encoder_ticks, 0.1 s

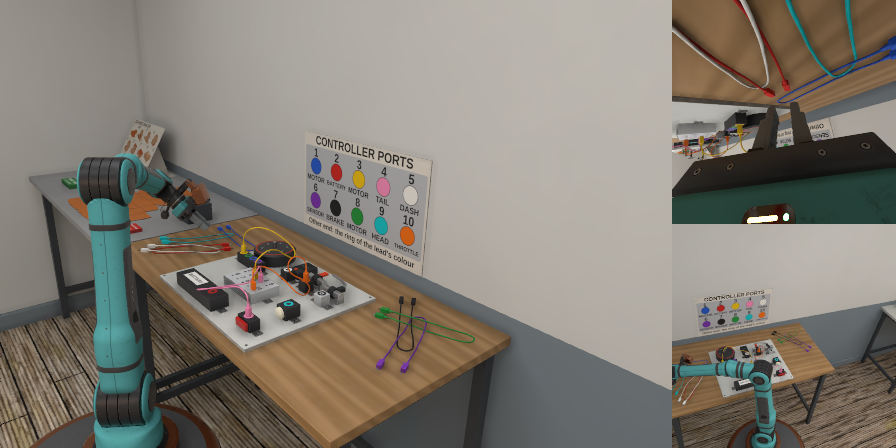R joints -48 2 108 -47 82 110, 569 316 79, 47 -56 -68, 77 64 0, 19. Base. Camera -463 -1189 725, 72 61 -33, 66 -75 3
1507,2071,3281,1514,2977,3301,19,0,0,2048

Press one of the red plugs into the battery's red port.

1513,2072,3313,1478,2933,3305,19,0,0,2048
